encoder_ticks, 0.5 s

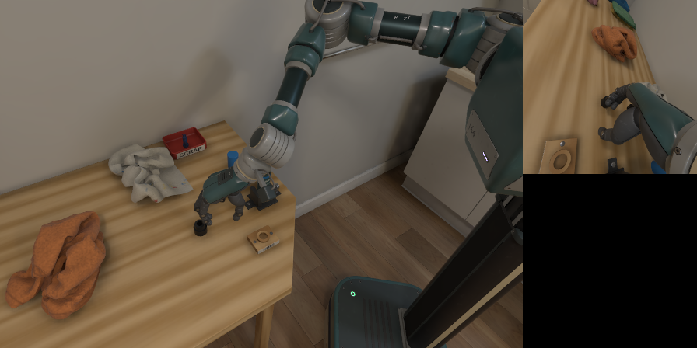R joints 91 16 -118 94 -134 52 -93, 571 69 853, -1 0 -100, 97 26 -1, 46, tips 15 16 124, 24 77 125, 7 77 125, -10 40 66, -21 39 60. Torso joints 704. Base. Camera 435 525 1469, 8 -70 -71, -99 -15 4
3085,2231,700,3114,528,2637,991,46,15,16,124,24,77,125,7,77,125,-10,40,66,-21,39,60,704,0,0,2048

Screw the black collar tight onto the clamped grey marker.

3101,2235,703,3115,550,2624,962,46,15,16,124,24,78,125,7,77,125,-10,40,66,-21,39,60,704,0,0,2048
